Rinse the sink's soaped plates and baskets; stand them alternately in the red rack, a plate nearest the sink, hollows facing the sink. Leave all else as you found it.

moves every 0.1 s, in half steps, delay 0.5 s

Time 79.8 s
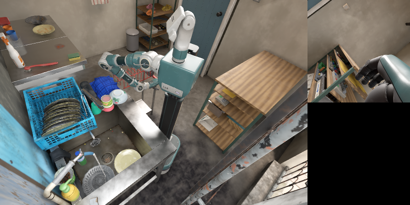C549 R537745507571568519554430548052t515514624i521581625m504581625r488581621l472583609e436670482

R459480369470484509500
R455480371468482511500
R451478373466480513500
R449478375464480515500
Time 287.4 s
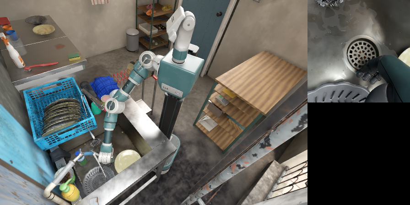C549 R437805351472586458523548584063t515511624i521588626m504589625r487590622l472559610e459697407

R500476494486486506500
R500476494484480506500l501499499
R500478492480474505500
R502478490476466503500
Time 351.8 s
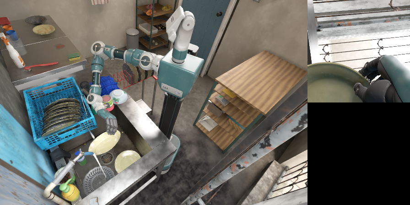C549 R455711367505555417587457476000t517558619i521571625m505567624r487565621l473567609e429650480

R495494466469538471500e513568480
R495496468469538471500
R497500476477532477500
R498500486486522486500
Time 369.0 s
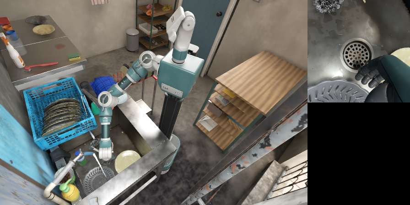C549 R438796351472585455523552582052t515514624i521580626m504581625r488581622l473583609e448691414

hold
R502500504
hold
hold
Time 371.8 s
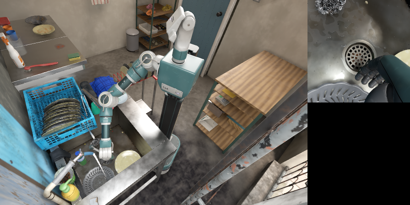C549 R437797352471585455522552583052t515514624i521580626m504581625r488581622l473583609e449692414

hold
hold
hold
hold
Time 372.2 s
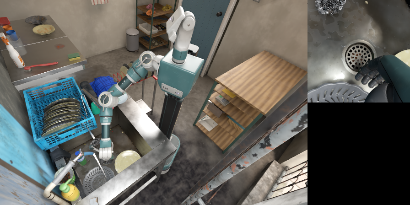C549 R437797352471585455522552583052t515514624i521580626m504581625r488581622l473583609e449692414

hold
hold
hold
hold
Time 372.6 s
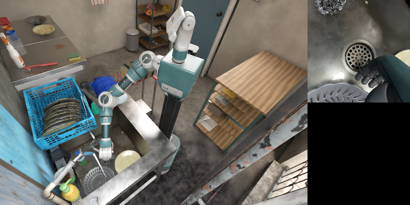C549 R437797352471585455522552583052t515514624i521580626m504581625r488581622l473583609e449692414

hold
hold
hold
R502500502500494498500t500502500i500498500m500498500r500498500l500499500
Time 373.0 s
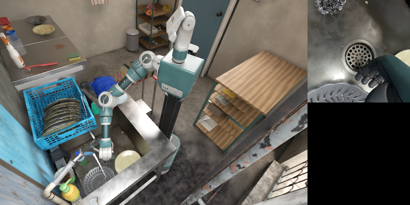C549 R437797352471584455522552583052t515514624i521580626m504581625r488581622l473583609e449692414

R502504502502488494500t500505500i500495500m500495500r500495500l500496500
R504514504504482490500i500495500r500495500
R506522504504480488500t500504500i500495500m500495500r500494500l500496500
R506530502504482490500t500504500i500496500m500496500l500496500
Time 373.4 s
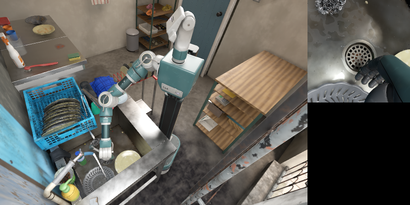C549 R437797352471585455522552583052t515514624i521580626m504581625r488581622l473583609e449692414

R504536498504488494500t500506499i500496499m500498499
R504534498502494496500t500501500i500499500m500498500l500499500
R502528498t500505500i500497500m500498500l500499500
R500520500t501514497i500492498m500496499
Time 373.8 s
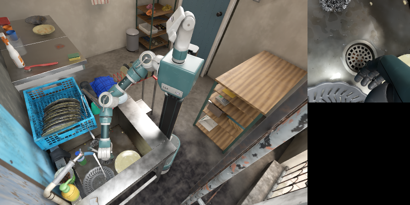C549 R438799353480587454517549585043t515518624i521576626m504576625r488576622l473579609e449692414

R502510500t500499500i500501500m499500500
R502502502m500501501
Rm500502501
hold
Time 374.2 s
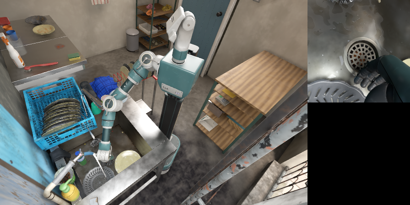C549 R439806352488588454513547587036t515522624i521572625m504573625r488573622l473576609e456696410

R502498500
hold
hold
hold
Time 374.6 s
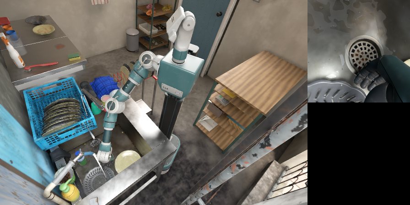C549 R439808352488588454513547587034t515523624i521572625m504572625r488573622l473575609e459698407

hold
hold
R500496500
hold
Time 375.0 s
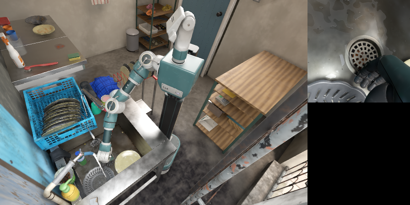C549 R439808352488588454513547587036t515521624i521573625m504572625r488573622l473575609e459698407

hold
hold
R502498500498498502500t500505500i500495500m500495500r500494500l500496500
R502496496496498502500
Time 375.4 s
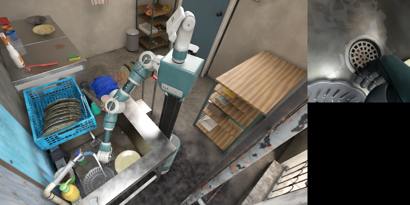C549 R439808352488588454513547587036t515521624i521573625m504572625r488573622l473575609e459698407

R502494490492496502500i500495500m500495500r500494500l500496500
R502492486490494504500t500504500i500495500m500495500r500494500l500495500
R500490488488494506500t500503500i500495500m500495500r500494500l500495500
R502484490484494508500t500503500i500495500m500495500r500494500l500495500
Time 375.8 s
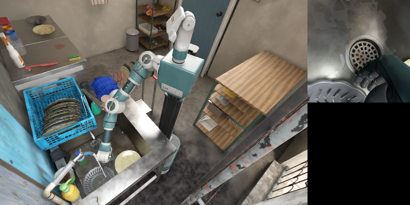C549 R438808352488588454513547587036t515521624i521573625m504572625r488573622l473575609e459697407

R500480492482494508500t500504500i500495500m500495500r500494499l500495500
R502478494480494511500i500499500m500495500r500494500l500494500
R502476494478492513500t500504500m500495500r500494500l500494500
R504474494478492513500t500504500m500495500r500495500l500494500
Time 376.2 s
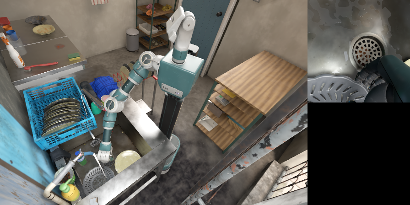C549 R438807349487585449509552585024t515527624i521566625m504565625r488565622l472569609e458697409

R504476494480492511500t500504500i500501500m500494500r500494500l500494500
R504482496486494508500t500504500m500494500l500494500
R502490500492498504500t499504500m500495500l500495500
Rt499504500
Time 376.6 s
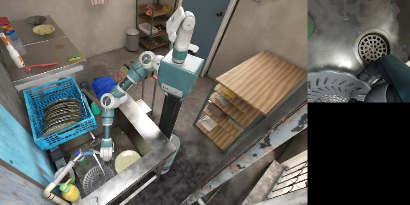C549 R438803347484577438501563578015t515531624i521562626m504559626r488557622l472562610e451695414

Rt500504500
Rt500505500
R502498500t501505498i500496499m500497498
Rt502516493i499490497m500493496
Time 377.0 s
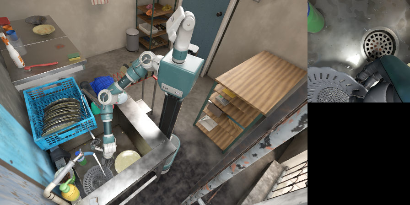C549 R438799346482568428493572569007t516536624i521563626m504553626r488551622l472555610e447693420

Rt503525488i499485495m501490495
Rt503526487i499486495m501490495
Rt502524488m501489494
Rm501488494
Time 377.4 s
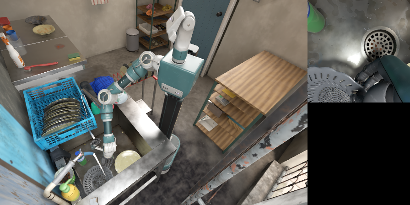C549 R438799346482567428493572569003t515539625i521563626m504552626r488551622l472553610e446693421

Ri500487495l500499500
R504492502502502500500t501524488r500499500
R504482504504506500500
R506466506508512500500e486480494
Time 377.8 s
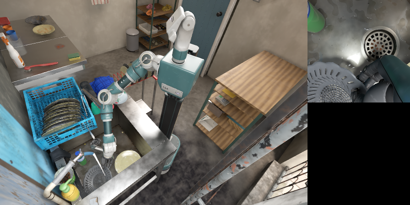C549 R438798346482567428493572569000t516543623i521558624m504551626r488551622l472553610e446693421

R510454510514518498500t496524488i499489496m497487493
R512442512516522496500
R514434516516524494500
R512422516512526488500
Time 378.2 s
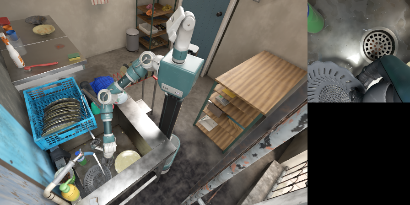C549 R438798346482568429494571570000t520543623i522557624m508551626r488550622l472552610e446693421

R512412518504530482500
R512404518495532476500t497523488i499487494m503490494
R514398518489534470500
R518396514483532466500
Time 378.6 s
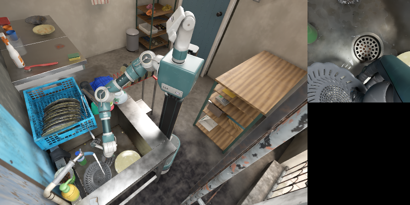C549 R440788348475575439505564576000t518544623i521558625m502549625r488549622l472552610e443688420

R524396509479532467500t496523489m503489494
R528400505477528467500
R530408503477524469500
R526428501481518476500t494523488i499488495m498489493
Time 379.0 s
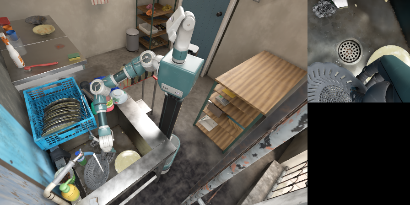C549 R442770352473579445530561573000t518544623i521558624m502549625r488549622l472552610e436680426

R518452500488512484500
R510474500494506490500t492523488
R506490500
R504498500498500500500
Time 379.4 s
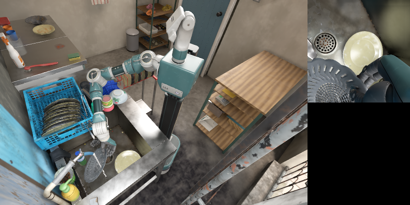C549 R447749353479576439558560555000t519544623i521558624m507550626r488549622l472552610e429672440

Rt491522489i499487495
hold
hold
hold
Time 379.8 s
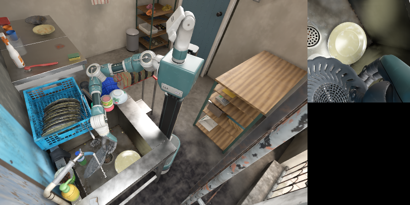C549 R450740353482574435569557545000t520544623i521558624m508550626r488549622l472552610e427669447

hold
R502500502
Rt490522488
hold
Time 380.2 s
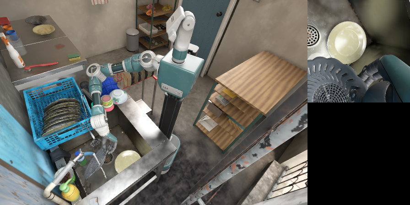C549 R450740353482573434568557545000t520544623i521558624m508550626r488549622l472552610e427669447

hold
R508494498496496500500
R512490498490492500500t489521489m497488493
R516488506486490500500
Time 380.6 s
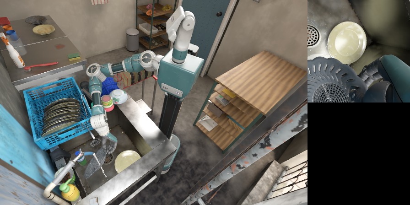C549 R450740353482573434568557545000t520544623i521558624m508550626r488549622l472552610e427669447

R520488513486490498500
R519492520490492498500
R513496520
R506498508e496490506
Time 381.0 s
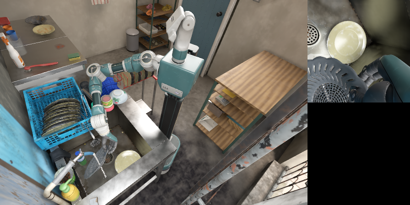C549 R451740353484572432568558545000t519544623i521558624m508550626r488549622l472552610e427669447

R500498490t488521489
R493498472
R491498462
R491498460
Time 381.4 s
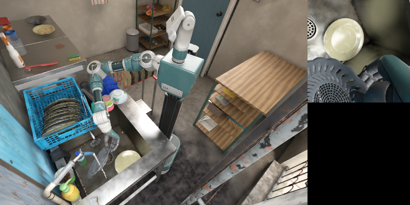C549 R454738355488566426565561544000t519544623i521558624m507549626r488549622l472552610e427667452

R493498466
R498498482t489517491i500490496m498489493
R500498500t490515493i500491497
R507494522500502498500t490513494i500492498m498490494
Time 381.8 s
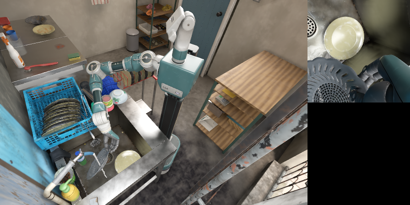C549 R453738352488566426566561544000t519544623i521558624m507549626r488549622l472552610e427667451

R511486540498504492500
R511468552497510480500t491514493i499493497
R510454558497516466500
R508444558497520458500t493516492i499493497
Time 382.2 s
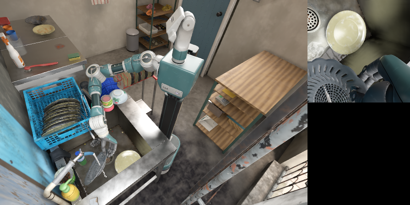C549 R451738346488566426565561545000t518543623i522558624m506550626r488549622l472552610e427669445

R505440556497522454500t493519491i500490496m503489493
R503440548497524454500t494521490i500489496m504488493
R501446540495524454500t494522489i500488495m502487492
R499450528493524454500i499489496
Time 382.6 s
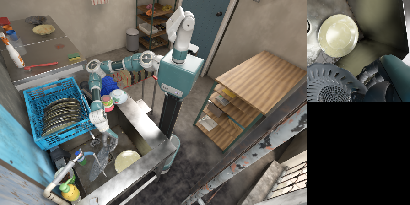C549 R453733355491567426573555540000t516542623i521558624m502549625r488549622l472552610e426666453

R496454518491526456500t493522489
R494458508489526458500
R494462502489526460500
R494466496487526460500
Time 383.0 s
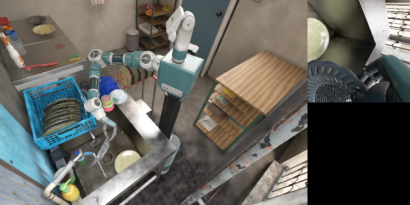C549 R454721366500566425592528525000t516543623i522558624m504550626r488549622l472552610e427657468

R494468488487528460500
R492474482485528460500
R491478476483528460500
R491484468481530462500
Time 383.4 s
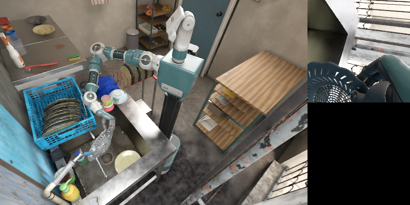C549 R452712369505560420600499506000t516543623i522557624m505550626r488549622l472552610e428651477

R491488462481532462500
R489494456479532463500
R487498456479532465500
R491500464485526472500
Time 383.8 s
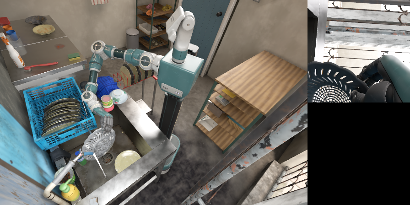C549 R450706366505551414595471488000t516543623i522557624m505550626r488549622l472552610e429649480

R495500476490518482500t492521489m500485491
R500498490494510490500
R502498498
hold
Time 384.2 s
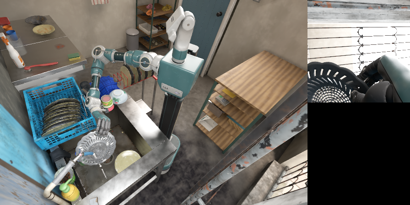C549 R447704357497538408579445474000t516543623i522558624m505551626r488549622l472552610e430656478

hold
hold
hold
R504498500
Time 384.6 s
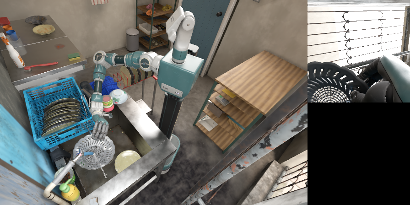C549 R445704353490533406569434470000t516543623i522558624m505551626r488549622l472552610e431664477

hold
hold
R504498500
hold
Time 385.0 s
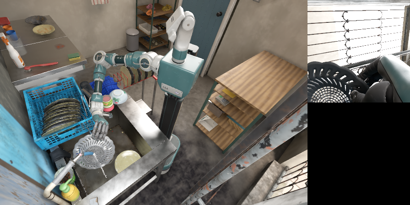C549 R445704353490533406569434470000t516543623i522558624m505551626r488549622l472552610e431664477

hold
R502496500500502494500e496490498
R500496500502504488500e498494498
R500496498504506482500t491520490m500484490
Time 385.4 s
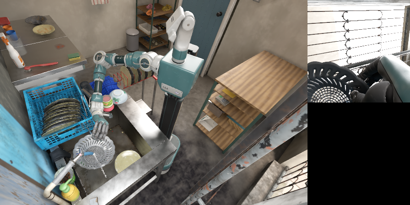C549 R445704353490533406569434470000t516543623i522558624m505551626r488549622l472552610e431664477

R508496500503506480500
R518496502502504484500
R524496505502504492500
R522498505
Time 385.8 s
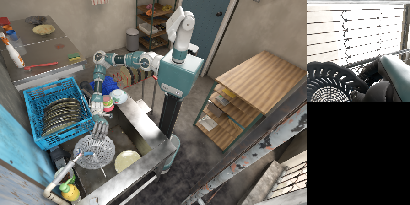C549 R445703353491534406567432469000t516543623i522558624m505551626r488549622l472552610e431664476

R516498504500500500500
R504500500
R492500498
R482498496
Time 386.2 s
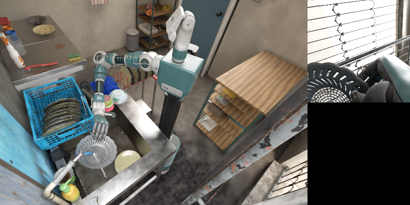C549 R447703353492537407557425465000t516543623i522558624m504550626r488549622l472552610e432664477

R476498497
R476498497
R478498497
R484498496
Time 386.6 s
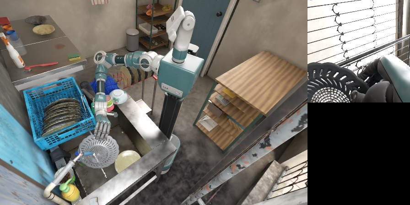C549 R449703353491537408556425465000t516543623i522558624m504550626r488549622l472552610e432665477

R490498498
Rt493520490m502484489
R504500502
R510498502
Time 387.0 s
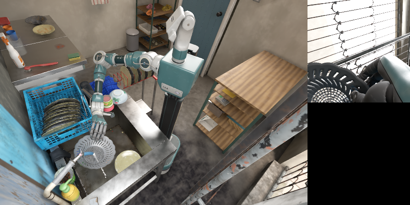C549 R444703352491537408556425465000t516543623i522558624m504550626r488549622l472552610e431664476

R514498508
R521494527500492504500
R525490551500482506500
R530484585500472510500
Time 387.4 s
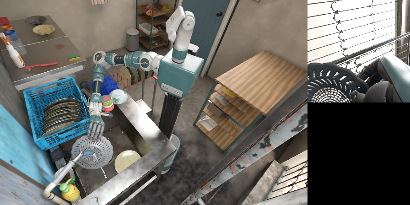C549 R441703352491537407556425465000t516543623i522558624m503550626r488549622l472552610e431664476

R533482613502462512500
R533482631502456514500
R534484637504452514500
R532484637504452516500
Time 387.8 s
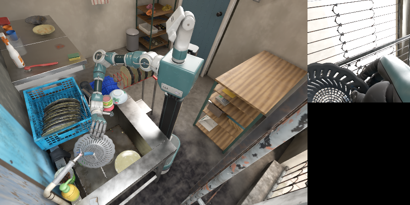C549 R444702355494537407559426467000t516543623i522558624m503550625r488549622l472552610e431663477

R530486637504452516500i499488495m503483489
R526488639502452514500
R522488639504452514500
R520490640504454514500
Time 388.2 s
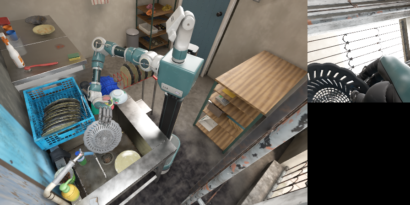C549 R451699379515539409571432483000t516543623i522558624m503550625r488549622l472552610e431644484

R518490640504454512500
R516488640504454510500
R512488640504454510500
R508490640506456510500
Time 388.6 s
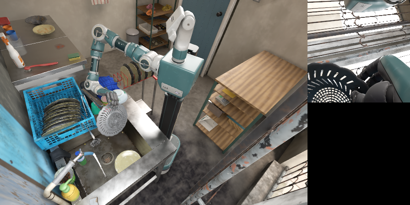C549 R457697404537543417580440504000t516543623i521558624m503550625r488549622l472552610e434625487

R506490642506456508500
R502490642506456508500
R498490640508458508500
R492494638508458510500
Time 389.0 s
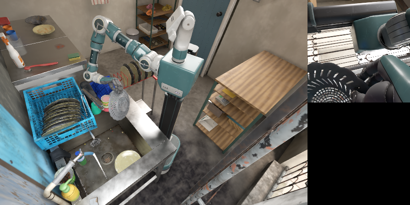C549 R462694437559550436579447531000t516543623i521558624m503550625r488549622l472552610e437612487

R486498638510460510500
R478502637510460514500
R470506635512460518500
R464510633513462520500
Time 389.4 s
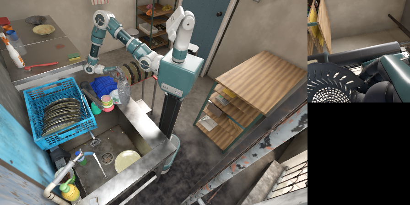C549 R463692467571556458570450551000t516543623i521558624m503550625r488549622l472552610e441603485

R462514633513462520500
R460516633513462522500
R460518633513462520500
R463518629512462518500e492520508
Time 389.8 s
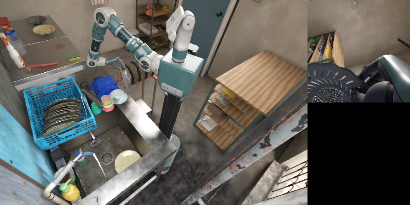C549 R459692496575564482558451565000t516543623i521558624m503550625r488549622l472552610e443598484

R467516619510464516500e492524510
R476512591508470512500e492522508
R486508558506480508500
R493504528
